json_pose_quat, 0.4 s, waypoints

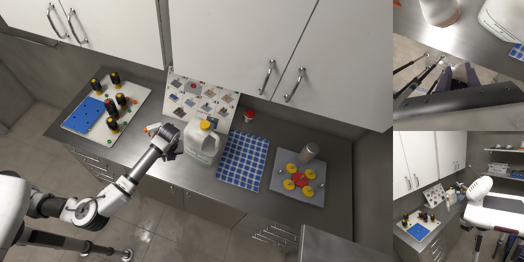R 488 -527 208, 3 9 -100, 33 -94 -7, 32. Base. Camera 72 -668 1124, 53 3 -85, 10 -99 3
{"arm": {"position": [0.488, -0.527, 0.208], "rotation": [0.040, -0.985, -0.168, -0.021], "gripper": 0.032}, "base": [0.000, 0.000, 0.000]}

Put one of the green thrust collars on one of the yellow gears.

{"arm": {"position": [0.514, -0.412, 0.232], "rotation": [0.066, -0.997, 0.045, -0.017]}}
